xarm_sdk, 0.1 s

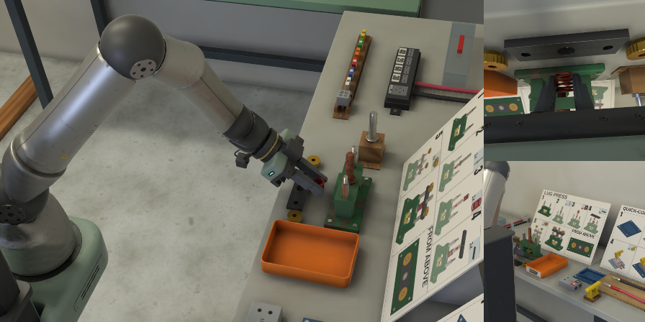R 333 -490 37, 0 -77 -63, 100 0 0, 22. Base. Camera -672 -725 1132, 66 26 -70, 29 -95 -8
arm.set_servo_cartesian([333.1, -489.9, 37.1, -179.6, 50.6, 90.4])
arm.set_gripper_position(168)
base.move(0.0, 0.0, 0.0)

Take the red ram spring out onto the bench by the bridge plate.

arm.set_servo_cartesian([333.0, -490.3, 20.8, -179.7, 50.6, 90.5])
arm.set_gripper_position(0)
